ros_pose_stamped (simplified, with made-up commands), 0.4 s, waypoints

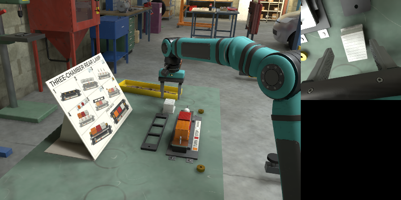R 290 -729 83, 0 1 -100, 92 -40 -1, 66. Camera 604 386 546, -18 -90 -39, -98 18 3
pose: {position: {x: 0.2898, y: -0.7291, z: 0.0829}, orientation: {x: -0.835, y: -0.550, z: 0.000, w: 0.004}}
gripper: {position: 0.0661}

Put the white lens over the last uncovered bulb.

pose: {position: {x: 0.2903, y: -0.7450, z: 0.0703}, orientation: {x: -0.836, y: -0.549, z: 0.002, w: 0.002}}
